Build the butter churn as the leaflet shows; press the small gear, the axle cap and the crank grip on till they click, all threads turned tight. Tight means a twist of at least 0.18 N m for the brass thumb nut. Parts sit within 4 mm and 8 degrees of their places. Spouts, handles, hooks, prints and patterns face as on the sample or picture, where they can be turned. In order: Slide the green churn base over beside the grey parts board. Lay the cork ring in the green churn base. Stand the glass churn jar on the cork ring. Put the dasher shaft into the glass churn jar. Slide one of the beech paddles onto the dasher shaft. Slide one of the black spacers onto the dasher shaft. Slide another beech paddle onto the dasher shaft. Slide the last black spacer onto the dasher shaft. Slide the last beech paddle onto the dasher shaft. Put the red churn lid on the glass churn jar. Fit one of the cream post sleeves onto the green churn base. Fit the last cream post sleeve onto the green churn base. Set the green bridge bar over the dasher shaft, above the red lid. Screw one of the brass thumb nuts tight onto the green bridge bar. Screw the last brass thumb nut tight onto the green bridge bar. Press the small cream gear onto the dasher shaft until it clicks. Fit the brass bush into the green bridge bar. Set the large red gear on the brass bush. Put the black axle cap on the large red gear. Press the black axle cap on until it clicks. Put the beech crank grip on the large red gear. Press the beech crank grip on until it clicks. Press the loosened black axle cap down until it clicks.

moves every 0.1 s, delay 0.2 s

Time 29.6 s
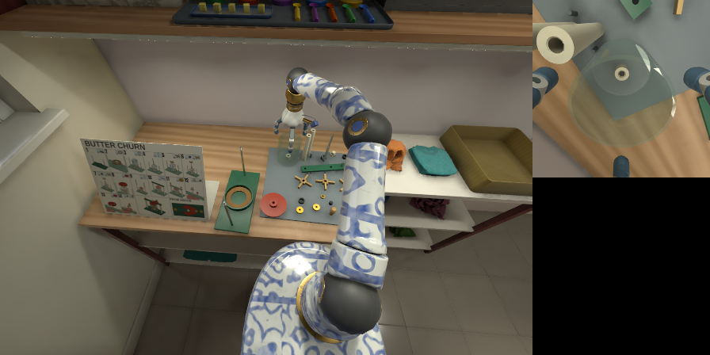C555 R533652409500600501409500458123t500430647i560534647m440535646e562577333

R499510500
R500505500
R500501500
hold
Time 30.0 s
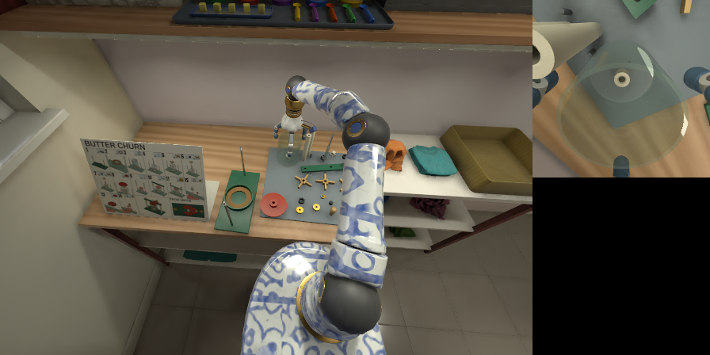C555 R533657408500600500409500458123t500430647i560534647m440535646e562579334

Rt500504500i498499500m503498500
Rt500510500i493496500m508495500
Rt500512500i490494500m511494500
Rt500509500i490494500m510494500
Rt500505500i496498500m505497500
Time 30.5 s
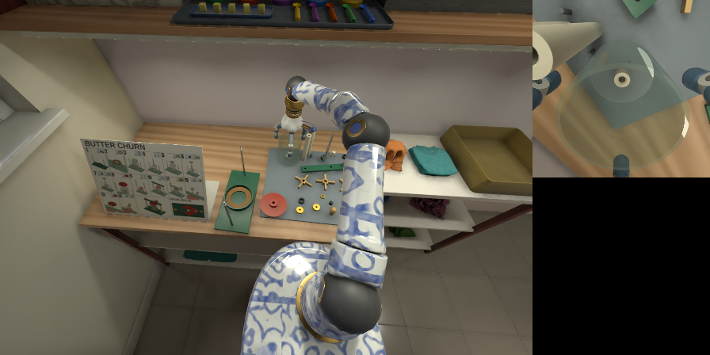C555 R533657409500600501409500458106t500439647i554531647m447531646e562578334

Rt500497500i494497500m506497500
Rt500509501i479488499m520488499
Rt500521499i466480494m533481494
R501499500t500526498i462479492m537480491
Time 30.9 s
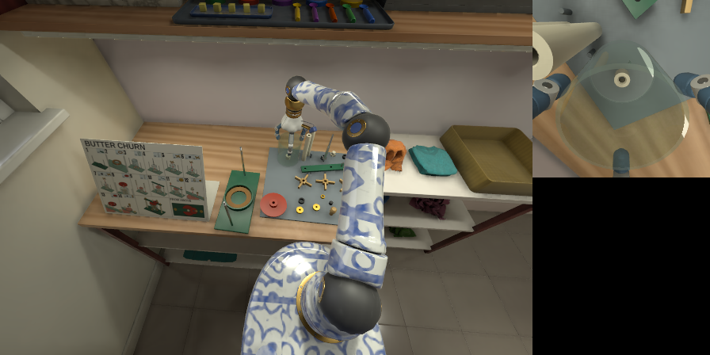C555 R533657409500600501409500458100t500441647i551529646m451528646e562578334

R501493500e503501499
R501487500
R501482499t500524498i464481493m535482492
R500482500t500522498i466482493m534483492
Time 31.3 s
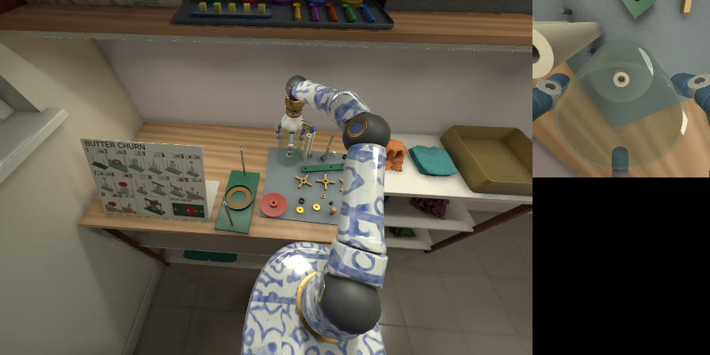C555 R533655408500600501409500458097t500442647i550528647m452526647e563578333

R500488500500500500500t500521498i468482494m532484493
Rt500519499i469483495m531485494
R500498499i470484495m530485494
Rt500518499m529486495
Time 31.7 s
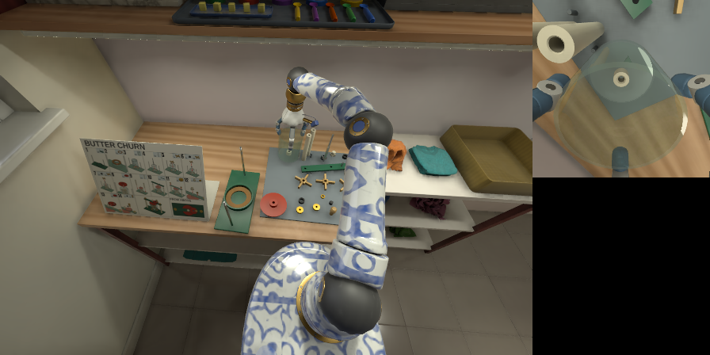C555 R533650409499600501409500458097t500442647i550528647m452526647e562576332

R499498498t500517499i471485495m528486495
R493498492500499500500
R486497483500498500500i472485496m528487495
R478495473500495500500
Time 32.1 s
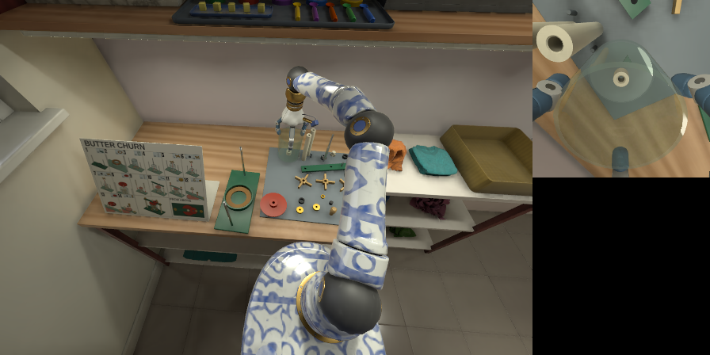C555 R532649407500600501410500457097t500442647i550528647m452526647e563575332

R471494466500492500500
R468494463499489500500
R467494462499486500500
R467494463499484500500
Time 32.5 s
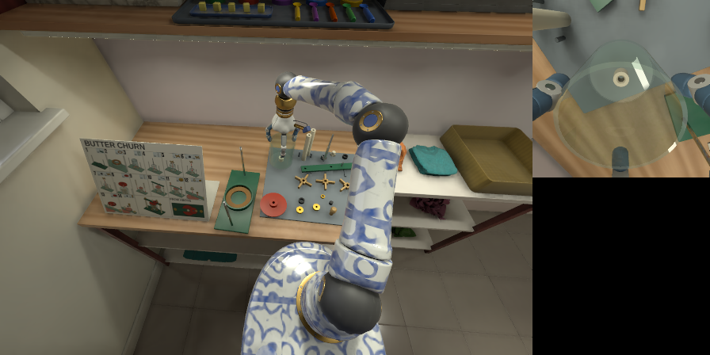C555 R518647391500600501417500445097t500442647i550528647m452526647e563565326

R467494463499483500500e497488491
R466495464499481500500
R466496465500479500500
R464496466500479501500
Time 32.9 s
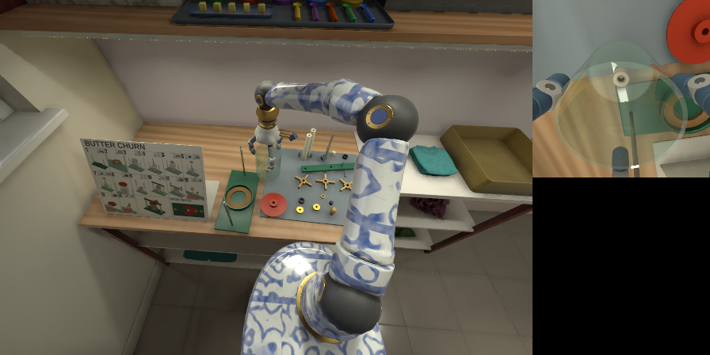C555 R505646377500600501432500426097t500442647i550528647m452526647e560559321

R463497466499480501500
R463497468499482500500
R464498470499484500500
R470498475500489500500
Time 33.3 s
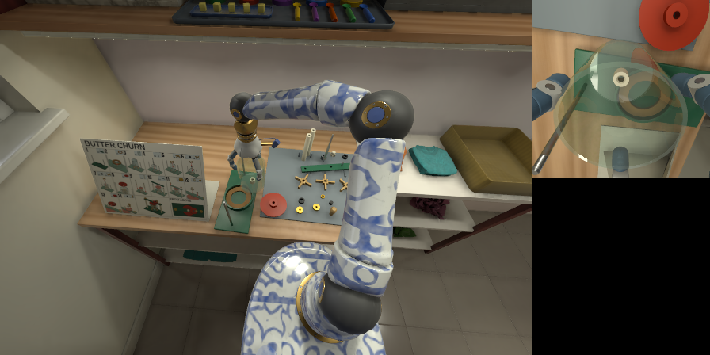C555 R488644362500600501458500409097t500442647i550528647m452526647e554557320

R478498481500494500500
R489498490
R497499497
hold
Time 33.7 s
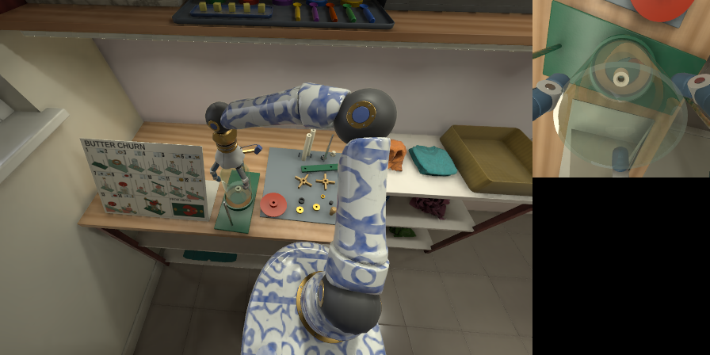C555 R478644354500600501469501405097t500442647i550528647m452526647e548556320

hold
R500506500500499501500
R500513501
R500513501
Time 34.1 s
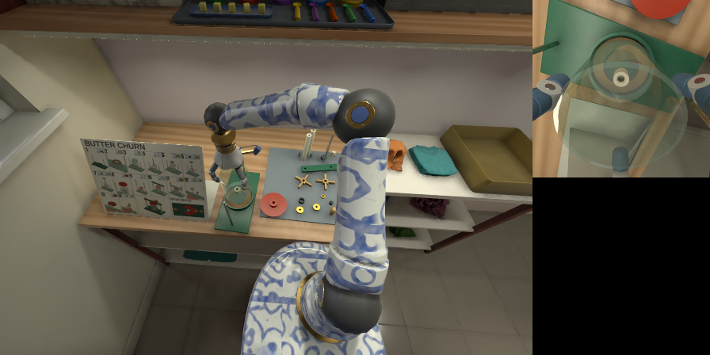C555 R478645353499600500469500405097t500442647i550528647m452526647e548556320

R500509500
R500506500
R500505500
R500505500
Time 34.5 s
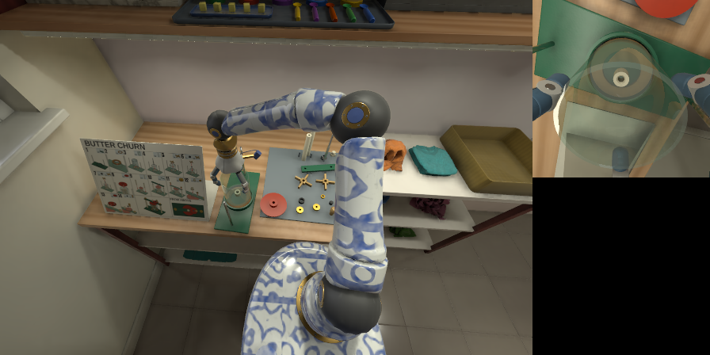C555 R478651354499600500469500405097t500442647i550528647m452526647e548558322

R501505499e501505505
R501505499e501505505
R500505500e499503502
hold
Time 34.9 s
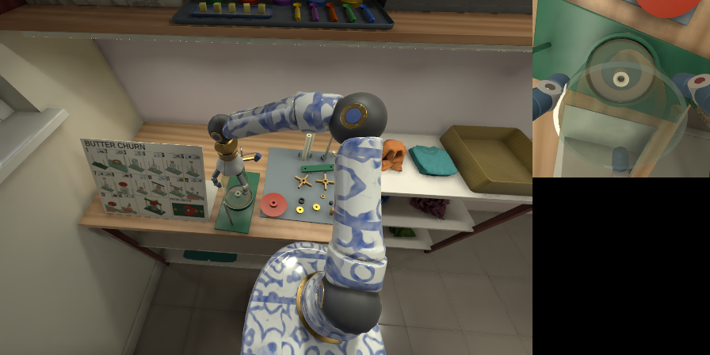C555 R478654354499600500469500405097t500442647i550528647m452526647e548560324

R500500500
hold
Ri472486496m527488496
R500501500t500512500i478490498m521491498
Rt500504500i493496500m507497500
Rt500499500i501500500m499500500
Rt500499500i501500500m499500500
Rt500498500i501501500m499501500
Rt500498500i501501500m498501500
Rt500495500i504503500m494504500
Rt500492500i508505500m490506500
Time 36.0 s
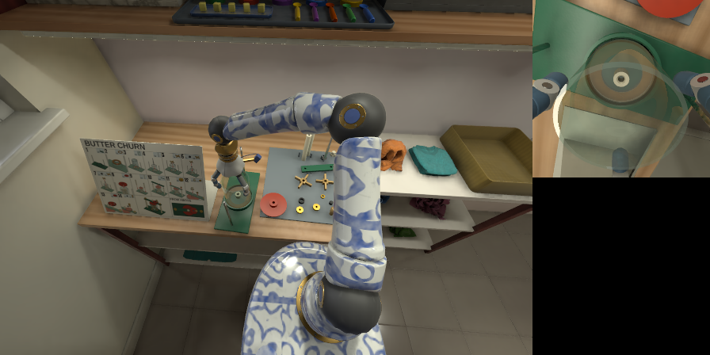C555 R478654354499600500469500405103t500439647i553529646m450528647e548560324

Rt500494500i506504500m492505500
Rm496503500
Ri500501500
hold
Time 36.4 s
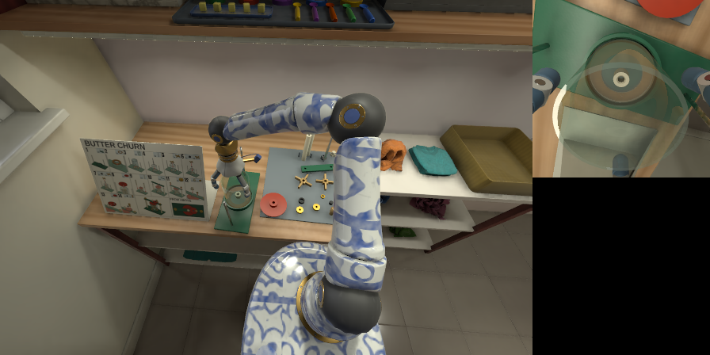C555 R478654354499600500469500405120t500432647i559533647m441533647e548560324

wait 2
R500489500
R501478500499501500500t500504500i498499500m502499500
R505472501500503500500t500509500i493496500m507496500
R511471505500507500500t500512500i490494500m510495500
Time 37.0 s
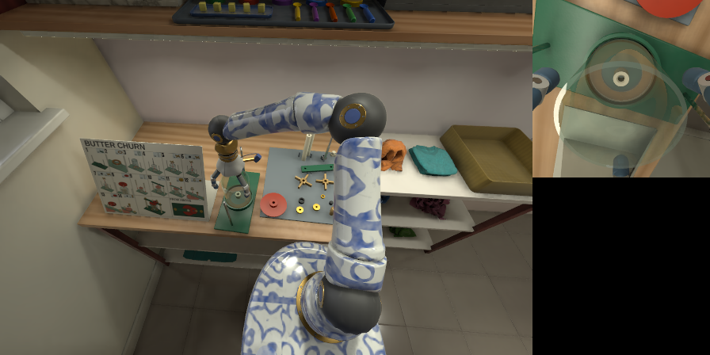C555 R478651354499600500469500405120t500432647i559534647m441534647e549559322

R524475510499516500500i490494500m510495500
R537481516499523500500t500505500i490494500m510494500
R545487519500524499500t500504500i489494500m510494500
R547491520500523499500t500505500i489494500m510494500
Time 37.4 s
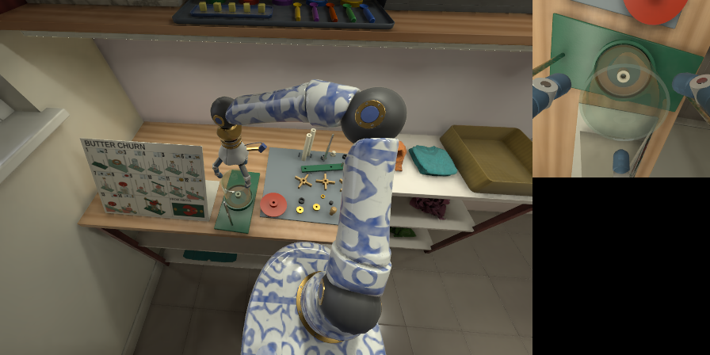C555 R486639357498600500452499412096t500444647i548528647m451528647e555552316

R547494519500520500500t500507500i490494500m510494500
R548495519500517500500t500508500i490494500m510494500e522498491
R548496519500515499500t500509500i490494500m511494500
R547497520500514499500t500512500i489494500m511494500
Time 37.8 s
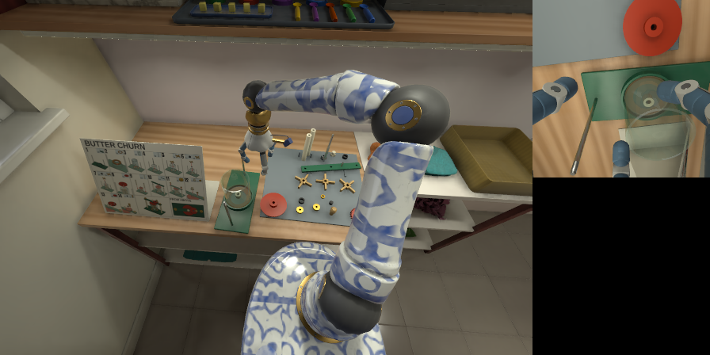C555 R507635366499600500426499433073t500450647i536521647m463521647e564549310

R546497520500513500500t500512500i489494500m511494500
R547497520500512500500t500513500i494497500m506496500
R547497522500511499500t500513500i495497500m505497500
R546498523500511499500t500503499i496498499m504498499
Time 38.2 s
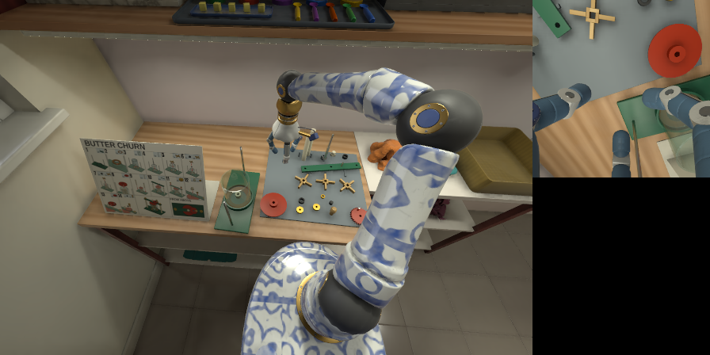C555 R528634375498600500414499450044t500465647i523513647m476514647e572550308

R545498523500511500500t500510496i484491493m516491493
R545498523500510500500t500505500i499499500m502499500
R545498525500509499500t500509497i492495496m508495496
R544498527500509499500t500498502i506504503m494504503e511518514
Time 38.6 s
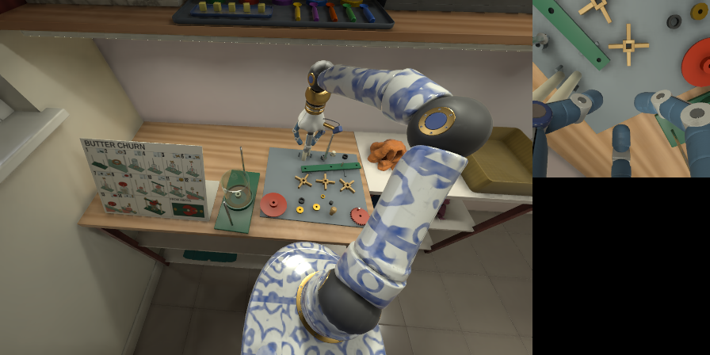C555 R549633385498600500406498465021t500476645i513508644m486508644e577555310

R542500529501509499500t500499501m495503502e510522517
R539502529501508499500t500498502
R528505527501505499500
R516508523
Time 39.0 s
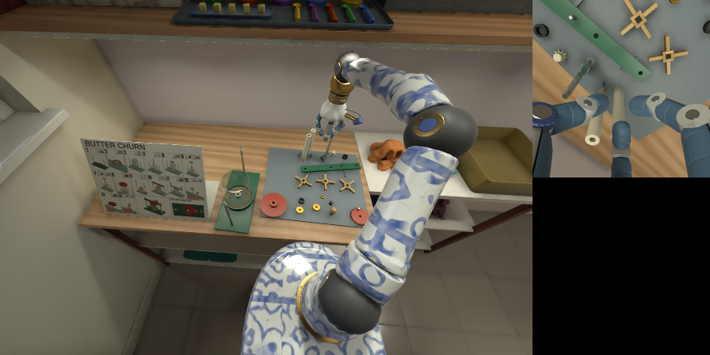C555 R569633397499600500402499478026t500478646i517510646m482510646e581565318

R507506514500501499500i501500500
hold
R499500500501500500500
hold
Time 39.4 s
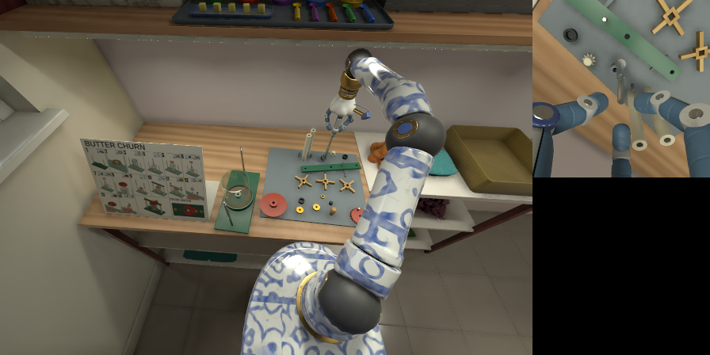C555 R575636404500600499402499482028t500478647i519511646m481511646e580571323

hold
hold
hold
R500508499500495500500
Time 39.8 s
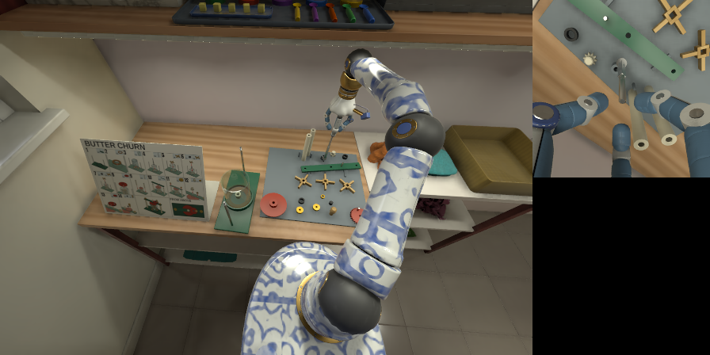C555 R575636405499600500402499482028t500478647i519511646m481511646e580571323

R500517498500491500500
R500524499500494500500
R500527499
R500527499
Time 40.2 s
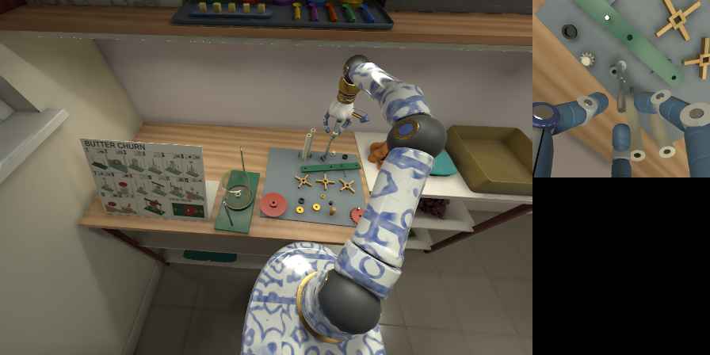C555 R575644404499600500404499474028t500478647i519511646m481511646e582572323

R501525500
R501519500
R500512500
R500506499
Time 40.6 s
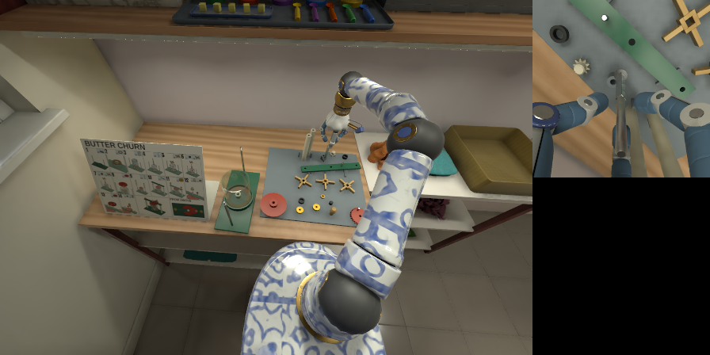C555 R575653404499600500403499474028t500478647i519511646m481511646e583575324

hold
hold
Rt500503500i498499500m502499500
Rt500505500i496498500m504498500
Rt500505500
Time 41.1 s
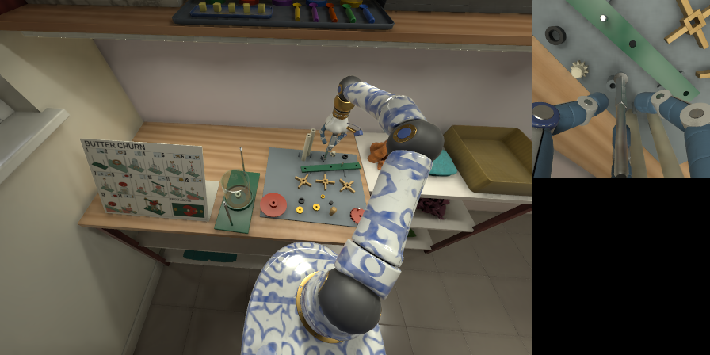C555 R575655404499600500403499474028t500478647i519511646m481511646e584576324

Rt500505500i496498500m504498500
Rt500505500i496498500m504498500
Rt500505500i496497500m504498500
Rt500505500i496497500m504497500
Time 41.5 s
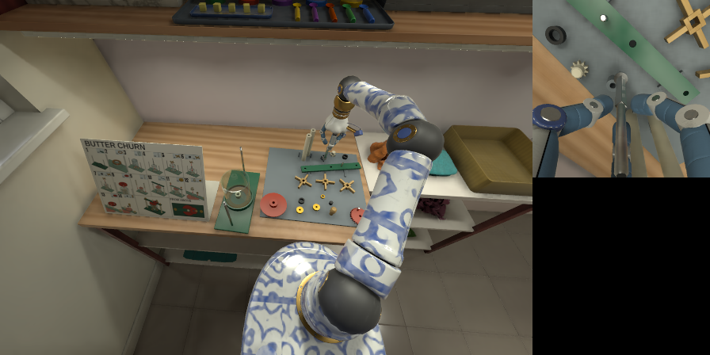C555 R575655404499600500403499474017t500484647i515509647m485509646e583576324

Rt500505500i496497500m504497500
Rt500505500i495498500m504497500
Rt500505500i495498500m504497500
Rt500504498i495497497m505497497
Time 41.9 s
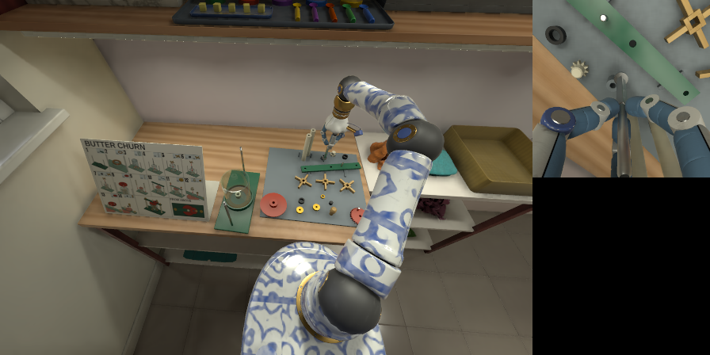C555 R575655404499600500403499474006t500491647i510506647m490506647e583576324

Rt500509494i488493492m512493492
Rt500514490i481489486m519489486
Rt500515491i480489486m520489486
R500498500
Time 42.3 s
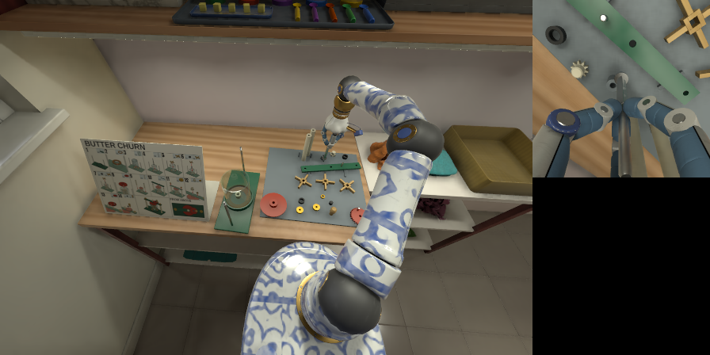C555 R575655404499600500403499474002t500493646i509505646m491505646e583576324

R500492500i481490487
R499484500
R499480500
R500480500
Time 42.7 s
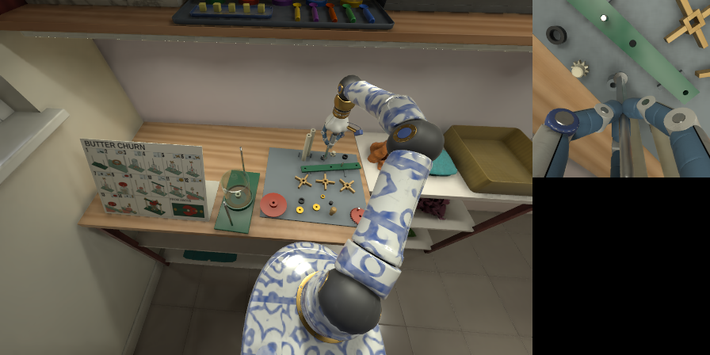C555 R575652404499600500403500474002t500493646i509504646m491505646e583574324

R500487500
hold
hold
hold
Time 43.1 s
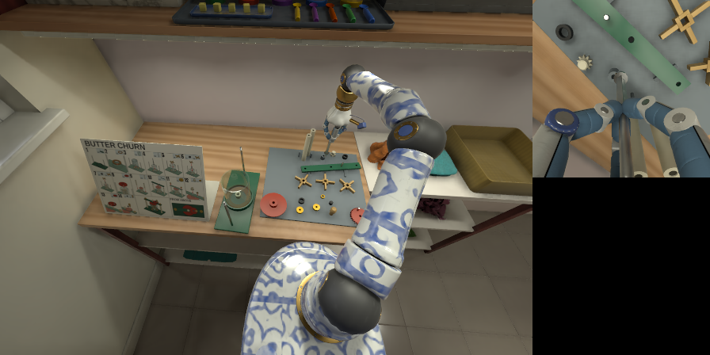C555 R575646404499600500403499474002t500493646i509504646m491505646e582573323

R491495493500498500500
R480491486500496500500e501485489
R469486479500491500500e499479485
R461483474500485500500e495476483
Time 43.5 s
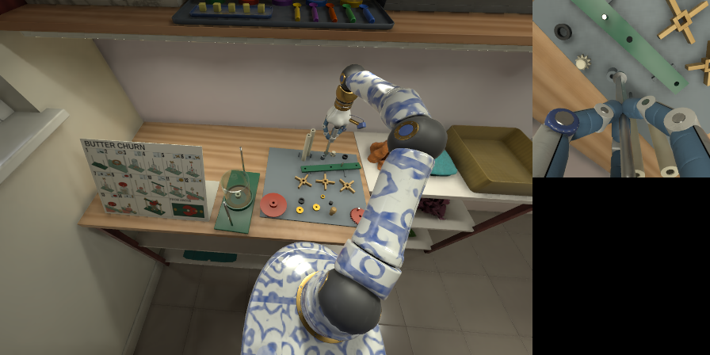C555 R571644401499600500404500471002t500493646i509504646m491505646e582569321

R456483472500481500500e493477483
R455483471499479501500e492480486
R455484472499478501500e492482488
R455485472499477501500
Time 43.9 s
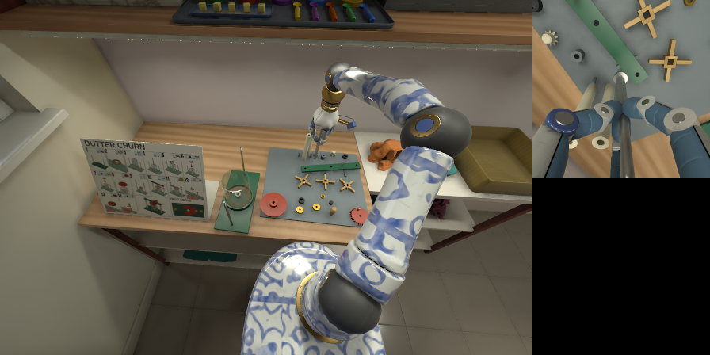C555 R552637389500600501416500447002t500493646i509504646m491505646e579559313

R455484472499475501500i480491487m520489486
R454483473499474501500
R454483475499473501500
R454482476498472501500
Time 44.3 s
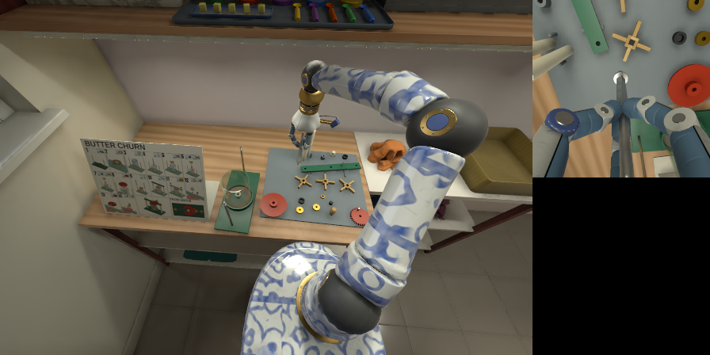C555 R535631379499600500437500422002t500493646i509505646m491505646e574552309

R453482478498470500500
R452483480499469500500e485502509
R451485482499470501500e483505512
R451487483499471501500e479506514
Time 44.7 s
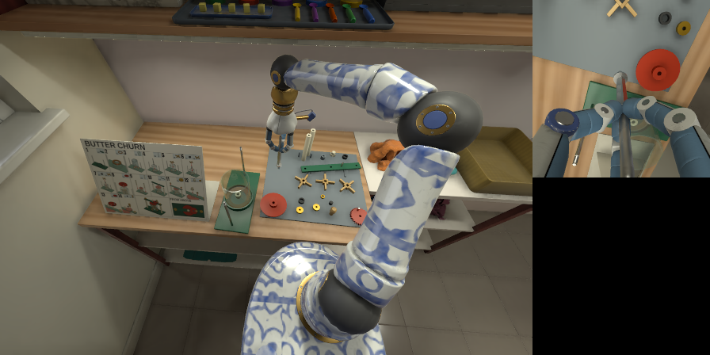C555 R513623368500600499477498403002t500493646i509505646m491505646e568551311

R451491482499474501500
R454497482499479501500
R464513484500486500500
R473529487500492500500
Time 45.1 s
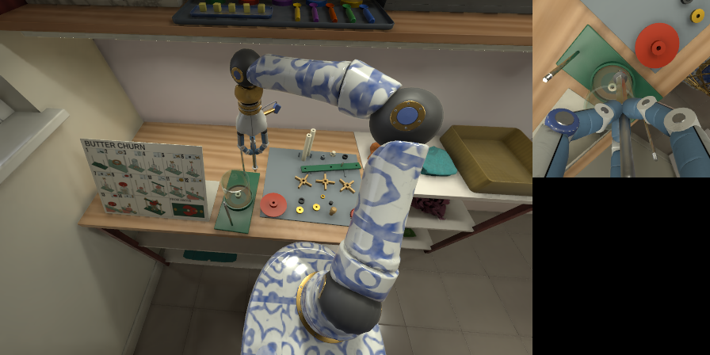C555 R489619359500600497522497403002t500493646i509505646m491505646e557553317

R481539490500496501500
R487542493
R493533495
R497521497
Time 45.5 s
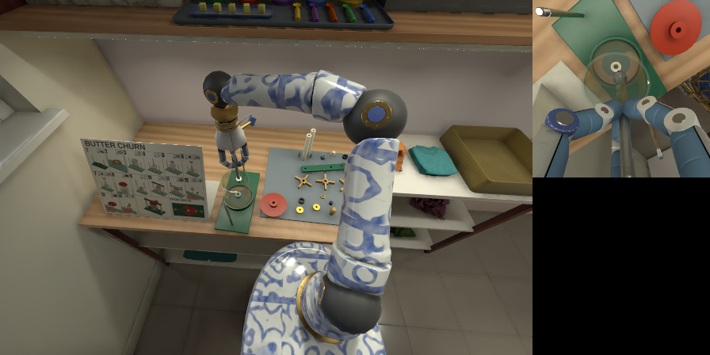C555 R480635355500600497531497405002t500493646i509505646m491505646e552558322

R499509499500500500500
R500502500t500513493i480492487
hold
hold
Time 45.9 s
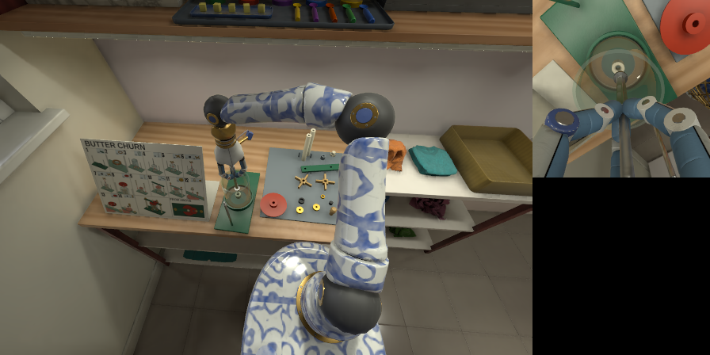C555 R479641354501600497530497405002t500493646i509505646m491505646e551560323

hold
hold
R499506500500499501500
R498511501500498501500e501509507
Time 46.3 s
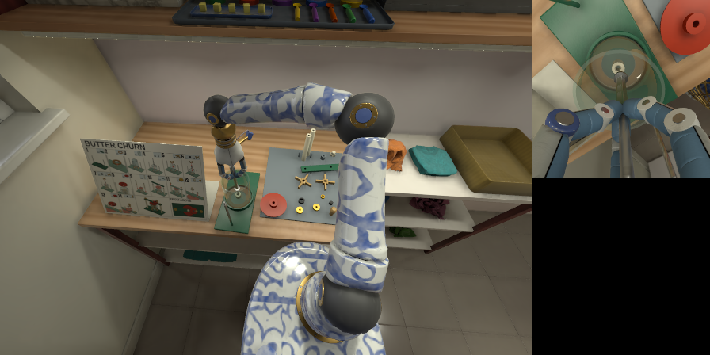C555 R479641354500600497530497405002t500493646i508505646m491505646e551560323

R499511502m521490485e500508506
R500508501
R500506500
R500506500
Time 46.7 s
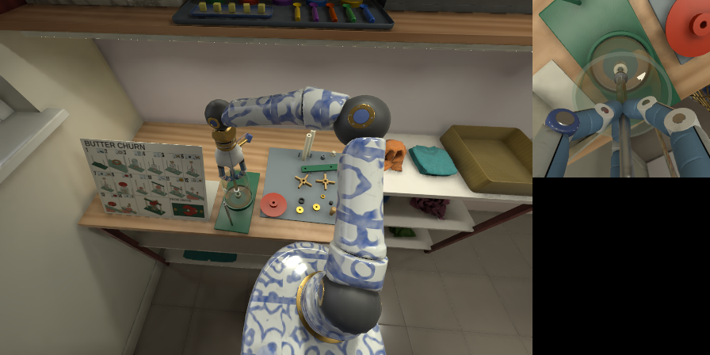C555 R478645354500600497532497405002t500493646i509505646m491505646e551562325

R500506500
R500505500
hold
hold
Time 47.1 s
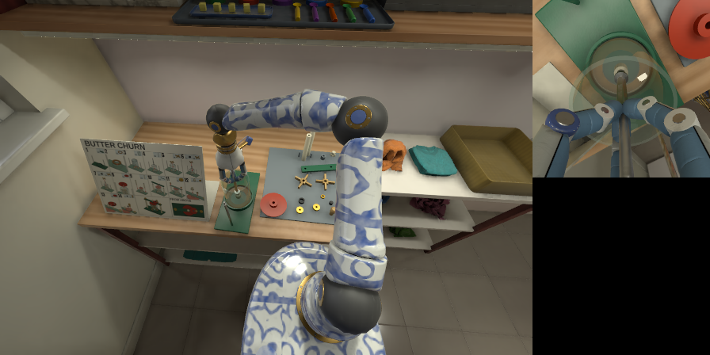C555 R478648354500600497532497405002t500493646i509505646m491505646e551563326

hold
R500505500500499500500
R500510500t500510495i484493491m516492490
R500507499500499501500t500503498i494498497m506497497
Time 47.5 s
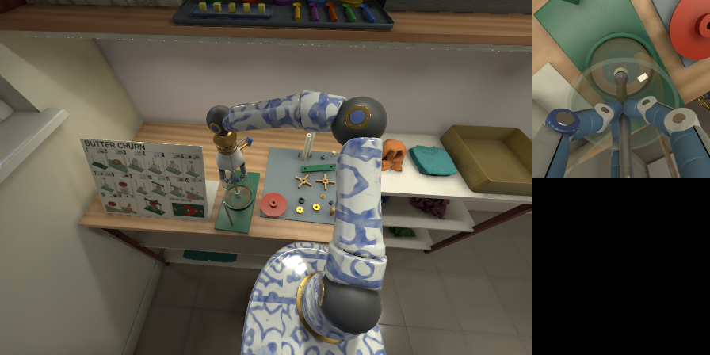C555 R478649354500600497533497406002t500493646i509505646m491505646e551564327

Rt500499500i501500500m499500500
Rt500499500i501501500m499501500
Rt500498500i501501500m499501500
Rt500498500i502501500m499501500
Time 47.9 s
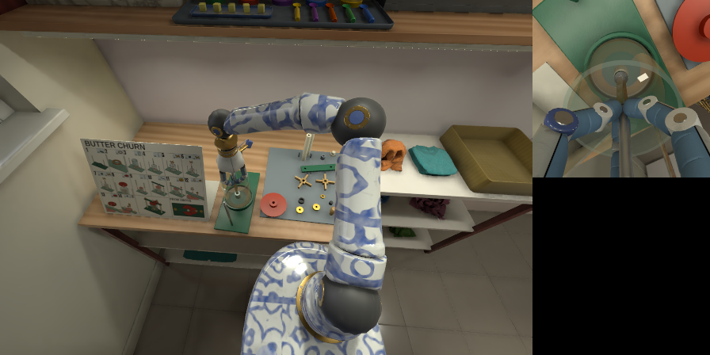C555 R478651354499600497534498406005t500491646i510506646m489506647e551564327

Rt500493500i505503500m496503500
Rt500492500i507504500m494504500
Rt500493500i504503500m495502500
Ri502501500m498501500
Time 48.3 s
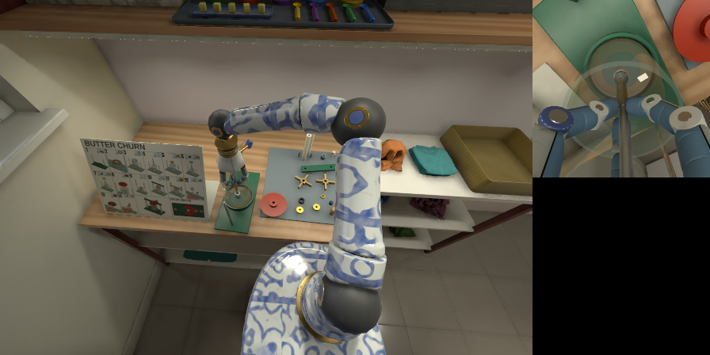C555 R478651354499600497534498406018t500484646i515509646m485509646e551565327

hold
hold
hold
hold
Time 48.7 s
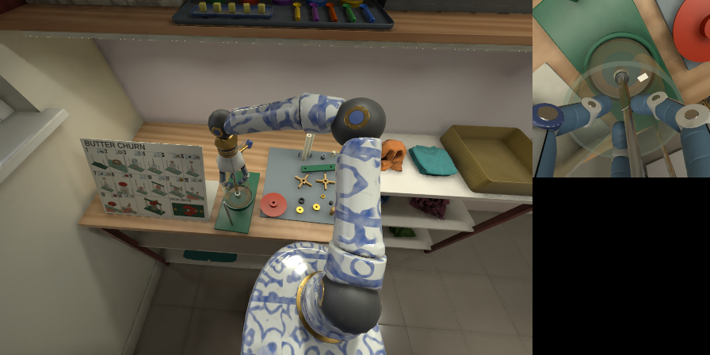C555 R478651354499600497534498406021t500482646i516509646m484509646e551565327

R500489500
R500477500
R500470500
R501468500
